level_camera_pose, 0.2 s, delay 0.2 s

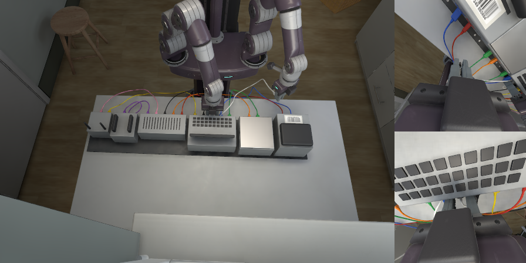R 47 1094 576, 1 100 -1, -100 1 5, 28. L 335 1007 613, -1 100 0, -84 -1 -54, 8. Base. Camera 1139, -2 91 41, 100 2 0
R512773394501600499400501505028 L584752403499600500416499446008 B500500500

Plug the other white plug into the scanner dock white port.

R511766395 L577751401491600498412491453000
